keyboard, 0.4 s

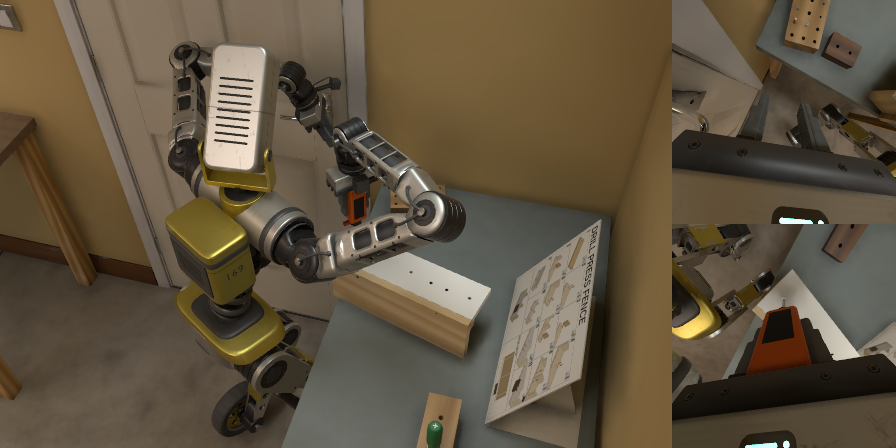R -19 1168 1163, 0 100 0, 89 0 46, 42. L -77 1219 1472, 42 91 -2, -4 -1 -100, 36. Base. Camera 1445, -4 73 69, 100 5 0

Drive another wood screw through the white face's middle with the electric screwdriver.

R> r31 x10
